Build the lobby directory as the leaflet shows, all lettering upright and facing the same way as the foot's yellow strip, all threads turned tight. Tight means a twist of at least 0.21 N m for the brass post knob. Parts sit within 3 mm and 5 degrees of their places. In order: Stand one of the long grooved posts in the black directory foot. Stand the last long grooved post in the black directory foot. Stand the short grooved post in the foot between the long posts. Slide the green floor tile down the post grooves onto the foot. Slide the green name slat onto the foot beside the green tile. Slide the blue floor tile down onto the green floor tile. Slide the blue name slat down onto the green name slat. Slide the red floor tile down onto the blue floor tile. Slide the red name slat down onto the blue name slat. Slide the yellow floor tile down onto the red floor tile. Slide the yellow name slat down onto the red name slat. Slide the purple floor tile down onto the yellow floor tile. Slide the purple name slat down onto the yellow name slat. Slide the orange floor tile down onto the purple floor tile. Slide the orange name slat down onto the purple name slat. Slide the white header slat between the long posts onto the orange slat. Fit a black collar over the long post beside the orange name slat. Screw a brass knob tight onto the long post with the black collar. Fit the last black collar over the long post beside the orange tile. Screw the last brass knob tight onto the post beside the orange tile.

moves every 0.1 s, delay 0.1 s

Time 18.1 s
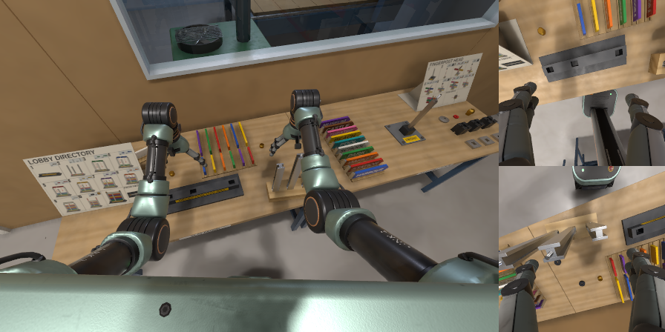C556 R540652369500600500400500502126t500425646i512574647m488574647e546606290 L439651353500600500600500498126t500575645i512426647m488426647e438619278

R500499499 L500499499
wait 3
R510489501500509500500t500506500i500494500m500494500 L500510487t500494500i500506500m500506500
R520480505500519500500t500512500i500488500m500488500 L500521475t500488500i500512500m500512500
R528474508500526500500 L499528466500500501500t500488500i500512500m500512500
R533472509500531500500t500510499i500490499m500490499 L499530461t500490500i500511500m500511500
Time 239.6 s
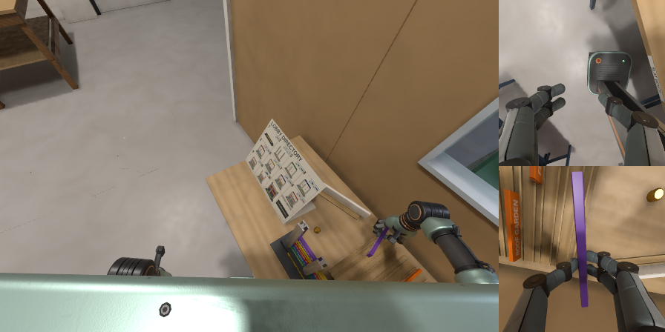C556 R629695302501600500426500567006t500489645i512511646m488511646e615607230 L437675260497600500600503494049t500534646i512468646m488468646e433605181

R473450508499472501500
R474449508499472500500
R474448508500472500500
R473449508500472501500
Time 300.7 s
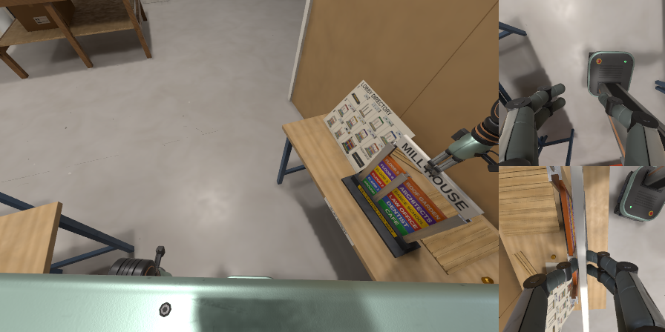C556 R643627331500600500404500471006t500488645i512511647m488511646e628586256 L437675260497600500600503494049t500534646i512468646m488468646e433605182

B471505507
B477504506
B485503505
B490502503
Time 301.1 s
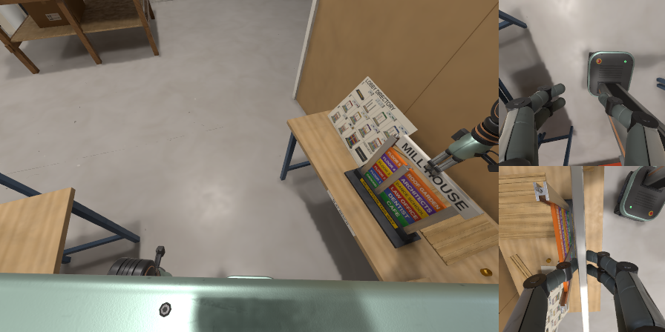C556 R643626332500600500404500471006t500488645i512511647m488511646e628586257 L437675260497600500600503494049t500534646i512468646m488468646e433605183

hold
hold
R501499501
R510501502
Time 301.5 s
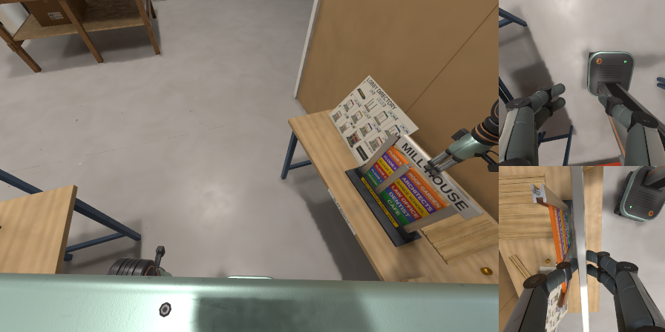C556 R643627331500600500404500471006t500488645i512511647m488511646e628586255 L437675259497600500600503494049t500534646i512468646m488468646e433605181

R520503502
R521504502
R517502502500501500500
R509501501
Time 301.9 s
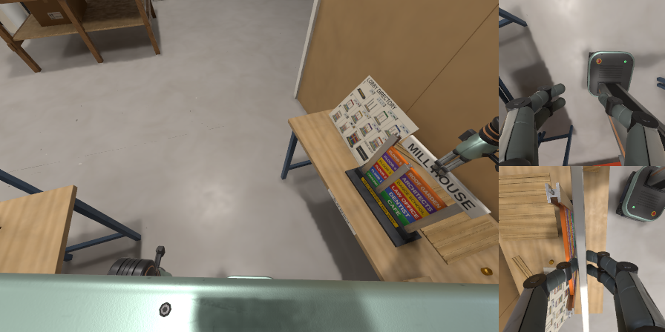C556 R651629333499600500404499471006t500488645i512511647m488511646e626586258 L437675260497600500600503494049t500534646i512468646m488468646e433605181

hold
hold
hold
hold
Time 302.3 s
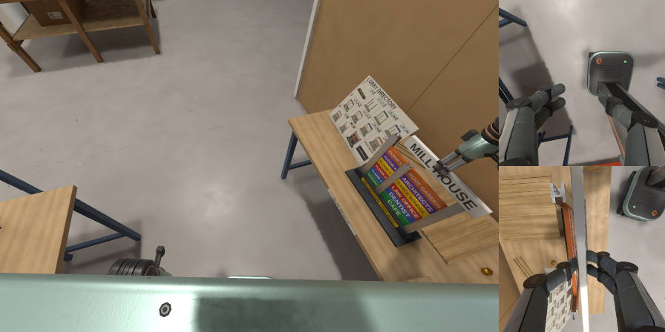C556 R652629333499600500404499472006t500488645i512511647m488511646e626586260 L437675259497600500600503494049t500534646i512468646m488468646e432605181

hold
hold
hold
R498497499
hold
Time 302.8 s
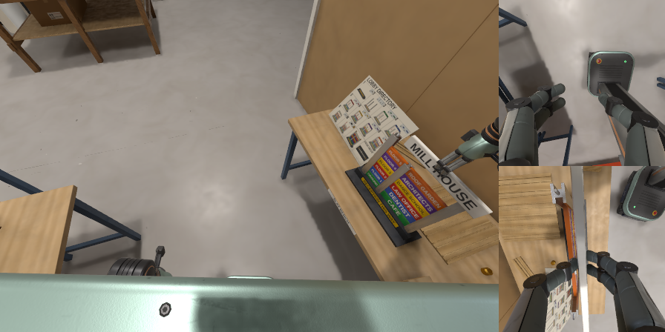C556 R652629333500600500404500472006t500488645i512511647m488511646e626586260 L437675259497600500600503494049t500534646i512468646m488468646e432605181

R499497498
hold
hold
hold
R503498510498500500500
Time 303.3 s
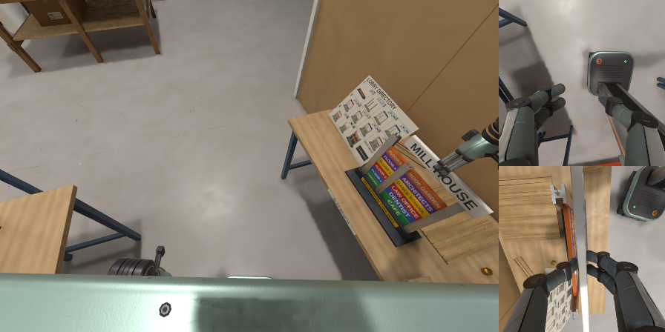C556 R652629333500600500404500472006t500488645i512511647m488511646e626586259 L437675259497600500600503494049t500534646i512468646m488468646e432605181

R506498521496500500500
R506499527495500501500
R506500528495500501500
R505499522496500500500
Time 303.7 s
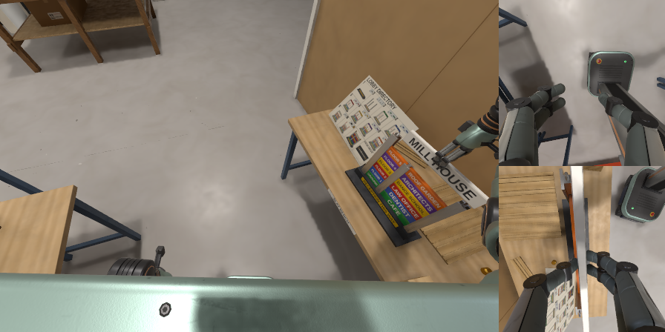C556 R656629342498600494404496472006t500488645i512511647m488511646e619586275 L437675259497600500600503494049t500534646i512468646m488468646e432605181

R503498515497500499500
R501498506
R499500501
R499503498
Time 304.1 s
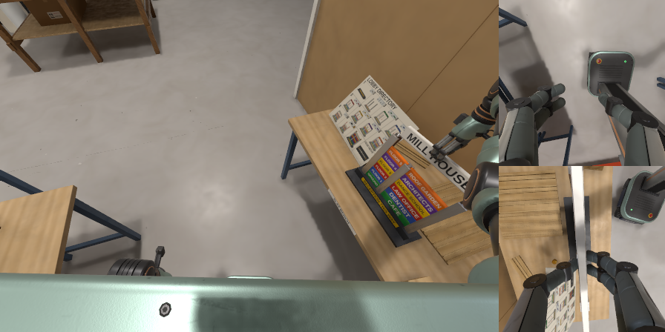C556 R657630347498600490404495472006t500488645i512511647m488511646e613578288 L437675259497600500600503494049t500534646i512468646m488468646e433605180

R499504499
R499504500
R498503500
R497502501
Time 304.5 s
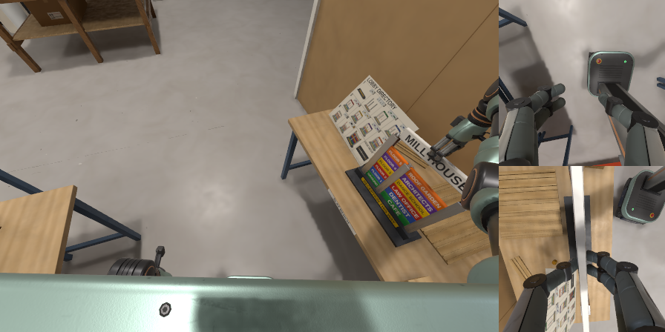C556 R657633348498600490404496472006t500488645i512511647m488511646e612578288 L437675259497600500600503494049t500534646i512468646m488468646e433605181

R497501502
R498501501502500501500
R499502498504500501500
R500503496504500501500
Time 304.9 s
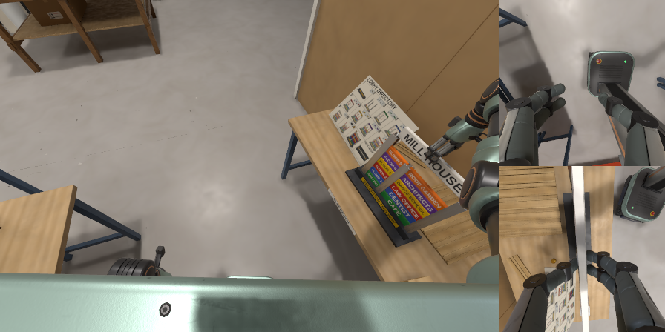C556 R657634349497600492404495472006t500488645i512511647m488511646e612578289 L437675259497600500600503494049t500534646i512468646m488468646e433605181

R500503496503500501500
R499504497502500501500t500522488i500479489m500481491
R499506497502500500500
R499505498
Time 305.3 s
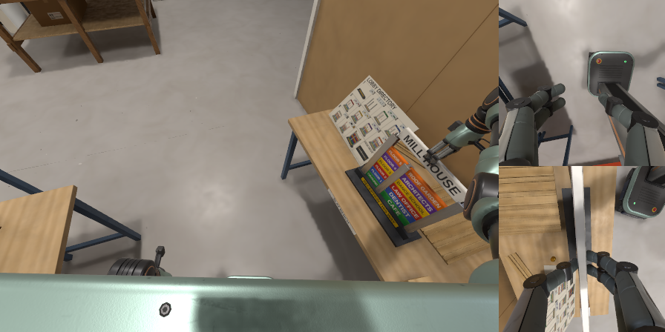C556 R657637348496600497404495472006t500488645i512511647m488511646e614581285 L437675259497600500600503494049t500534646i512468646m488468646e433605181

hold
hold
R499490499
R499482499
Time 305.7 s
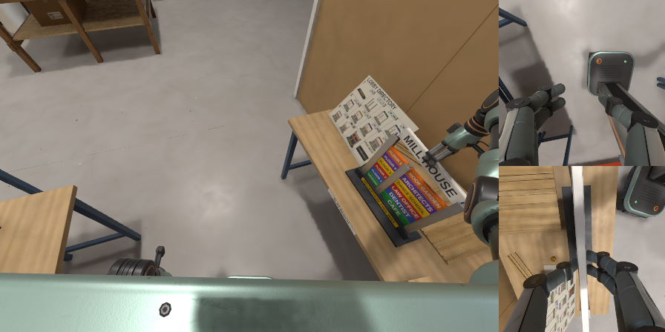C556 R657638348496600498404496472006t500488645i512511647m488511646e614583284 L437675259497600500600503494049t500534646i512468646m488468646e433605181

R498479498
R496482498
R487489495
R478494489
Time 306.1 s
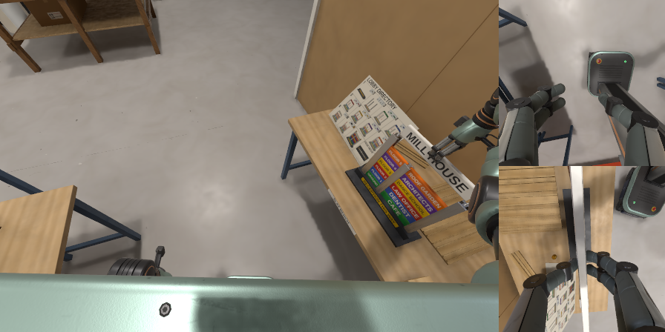C556 R656631347496600498404496472005t500488645i512511646m488511646e615582283 L437675259497600500600503494049t500534646i512468646m488468646e433605181

R484496476501500499500
R495495466502500498500
R501495467501500498500
R503495475501500499500
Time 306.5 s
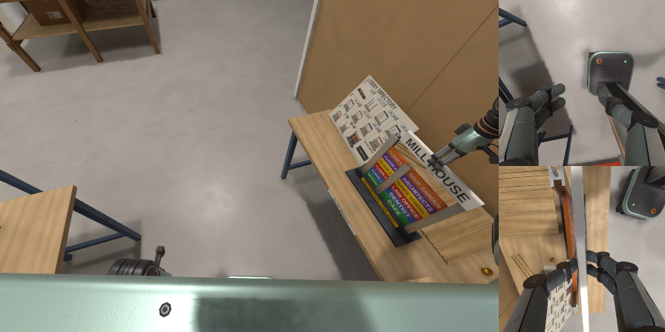C556 R651630339499600499404498472005t500488645i512511646m488511646e622588267 L437675259497600500600503494049t500534646i512468646m488468646e433605180

R502496487
R499497496500500500500
R498498500
hold
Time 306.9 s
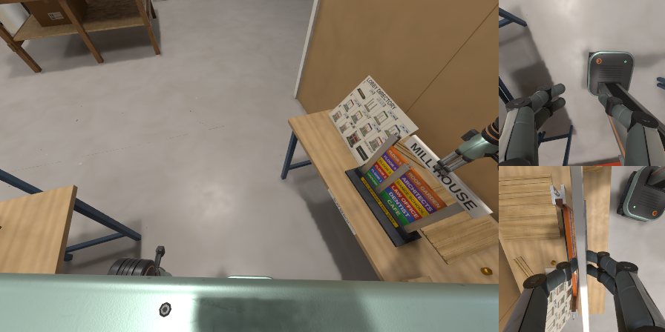C556 R652629333500600500404500472005t500488645i512511646m488511646e626586260 L437675260497600500600503494049t500534646i512468646m488468646e432605181

hold
hold
hold
hold
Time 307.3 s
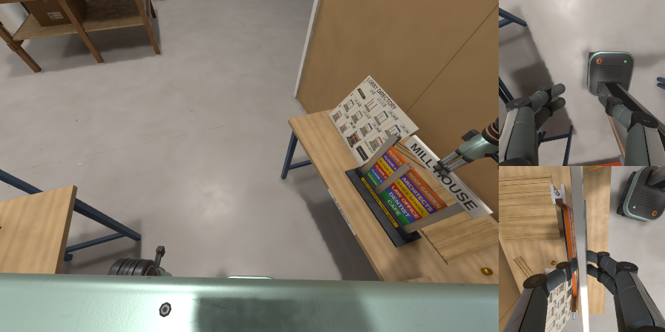C556 R652629333500600500404500472005t500488645i512511646m488511646e626586259 L437675259497600500600503494049t500534646i512468646m488468646e433605181

R503498510499500500500
R507499521496500500500
R507500526495500501500
R507500528495500501500
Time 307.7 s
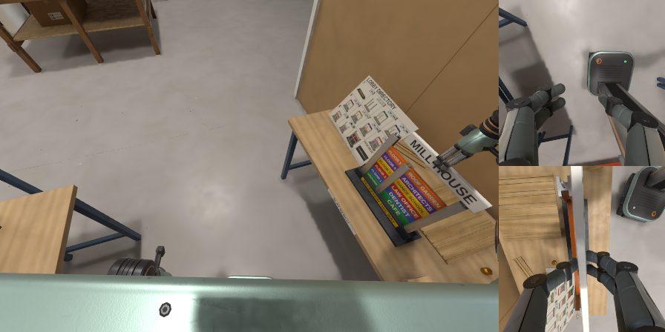C556 R655629339499600496404498472005t500488645i512511646m488511646e622587269 L437675260497600500600503494049t500534646i512468646m488468646e432605181

R506499522496500500500
R503498513497500499500
R501498505498500499500
R499500500
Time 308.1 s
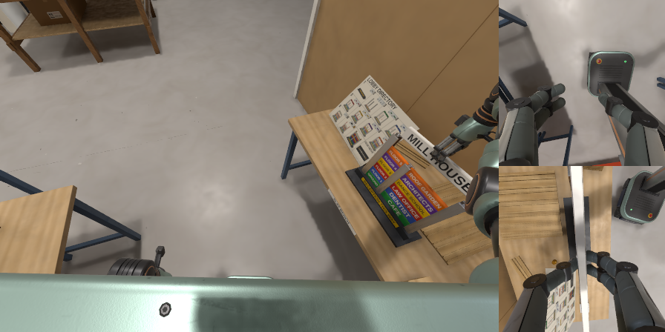C556 R657630346497599490404495472005t500488645i512511646m488511646e614579286 L437675259497600500600503494049t500534646i512468646m488468646e433605180

R499503498
R499504499
R499504500
R498503500
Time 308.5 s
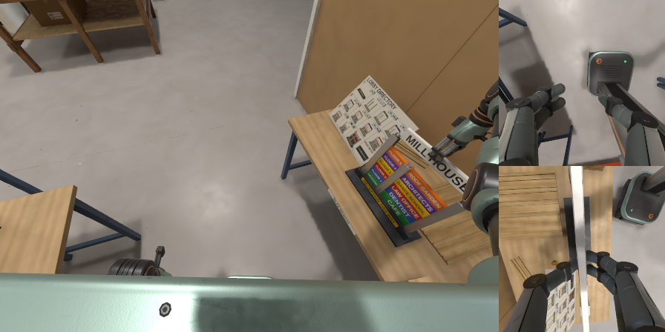C556 R658632347498599490404495472005t500488645i512511646m488511646e613578288 L437675259497600500600503494049t500534646i512468646m488468646e433605181

R497502501
R497501502
R499501501502500500500
R499502498504500501500
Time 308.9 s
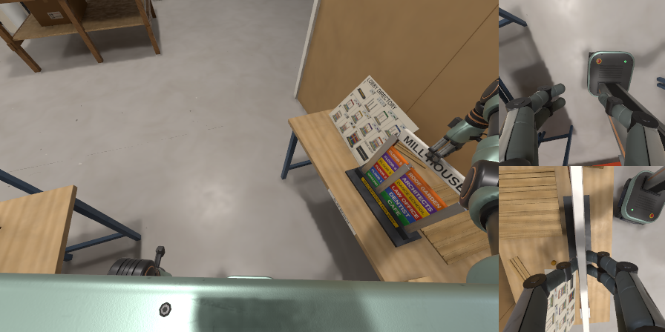C556 R657634348498599490404495472005t500488645i512511646m488511646e612578289 L437675259497600500600503494049t500534646i512468646m488468646e433605181

R500503496504500501500
R500502497504500501500
R499504497503500501500
R499506497502500501500
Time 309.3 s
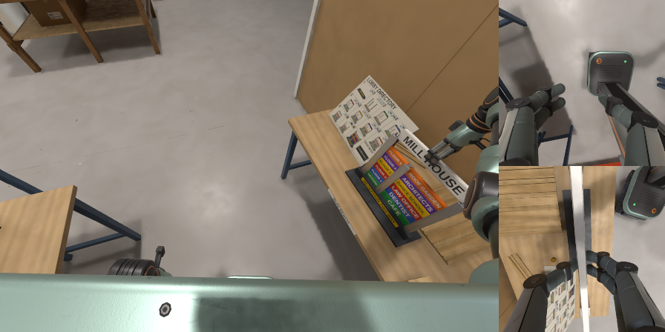C556 R657636347496600496404495472005t500488645i512511646m488511646e614581285 L437675259497600500600503494049t500534646i512468646m488468646e432605181

R499504498502500500500
hold
hold
hold
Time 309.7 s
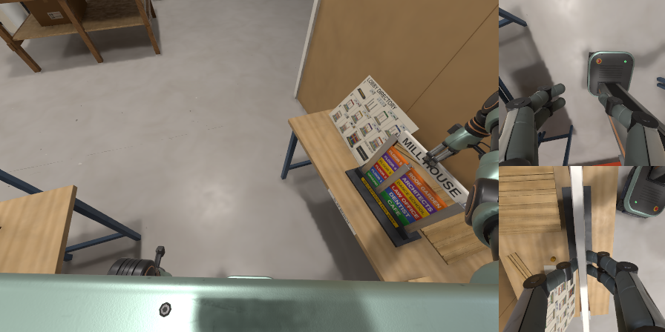C556 R658638347496600498404495471005t500488645i512511646m488511646e615583283 L437675259497600500600503494049t500534646i512468646m488468646e433605181

R498506499
R498514499
R498517499
R499514499
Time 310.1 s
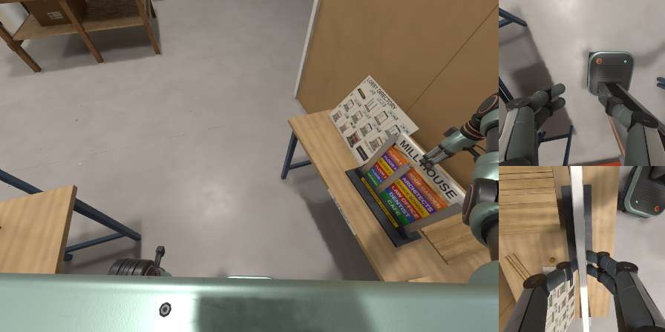C556 R657643347496600498404495471005t500488645i512511646m488511646e614584283 L437675259497600500600503494049t500534646i512468646m488468646e433605181

R499510499
R499506499501500500500
R499502498
hold
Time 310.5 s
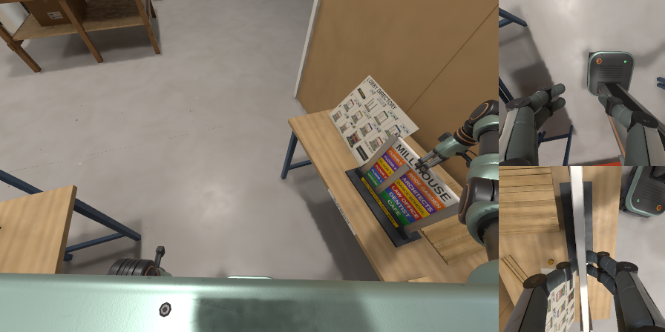C556 R657648347496600498404495471005t500488645i512511646m488511646e613584284 L437675259497600500600503494049t500534646i512468646m488468646e433605181

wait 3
Rt500517492i500484493m500486494
Rt500506498i500494498m500495498
R499497499t500499500i500501500m500501500
R499495499t500498500i500502500m500502500
R499484499t500497500i500503500m500503500
